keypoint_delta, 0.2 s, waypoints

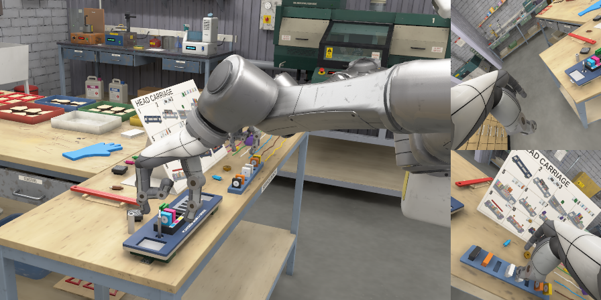R 78 448 1381, -1 100 0, -92 -1 39, 26, tips 14 22 134, 16 80 136, 7 47 80, -11 43 71. L -76 321 664, 0 100 0, 97 0 -25, 37, tips 13 -14 134, 16 -88 136, 7 -47 80, -11 -43 71. Base. Camera 551, 2 31 95, 100 -5 0

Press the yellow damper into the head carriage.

R526512560496499503504500499t500500500i500500499m500500500r500501500 L500500500495500502504500499t500500500i500500500m500500500r500500500 B500500500
